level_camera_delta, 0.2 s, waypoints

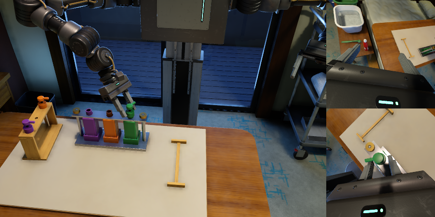R -125 656 835, 45 84 -31, -58 0 -81, 41. L 467 473 760, -42 64 -65, -85 -3 53, 110. Base. Camera 820, 0 61 79, 100 -1 0

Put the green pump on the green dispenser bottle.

R500500500500501500502 L500500500 B500500500
